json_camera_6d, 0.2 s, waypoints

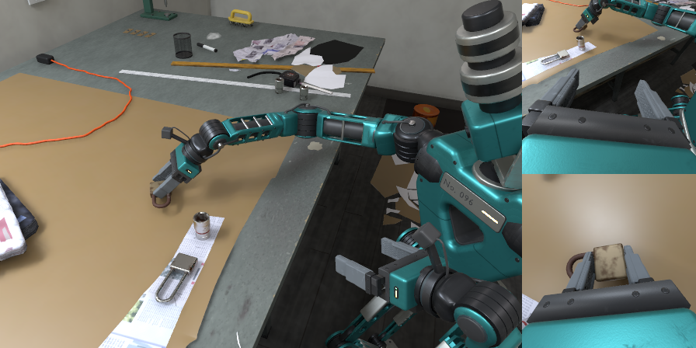R -270 31 1060, -73 63 27, -23 -60 76, 49. L 178 139 674, -50 -17 85, 86 -20 47, 94. Camera 720, 1 -79 -61
{"right": {"position": [-0.270, 0.031, 1.060], "rotation": [-0.643, -0.493, -0.587, -0.234, -0.603, 0.763], "gripper": 0.049}, "left": {"position": [0.178, 0.139, 0.674], "rotation": [-0.091, -0.965, -0.245, 0.861, -0.200, 0.468], "gripper": 0.094}}

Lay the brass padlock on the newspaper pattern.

{"right": {"position": [-0.266, 0.033, 1.012], "rotation": [-0.639, -0.496, -0.588, -0.235, -0.601, 0.764], "gripper": 0.035}, "left": {"position": [0.178, 0.139, 0.674], "rotation": [-0.091, -0.965, -0.246, 0.861, -0.200, 0.468], "gripper": 0.094}}
